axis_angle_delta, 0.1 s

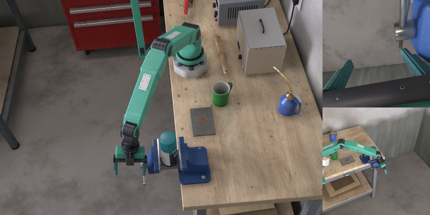R 609 -303 69, 28 -14 -95, 4 99 -13, 100. Camera 1437 -114 1564, -61 -2 -80, 6 100 -7

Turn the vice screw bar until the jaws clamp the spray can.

position: -4.1 0.1 3.1; rotation: -0.48 -0.86 -0.15 6.7
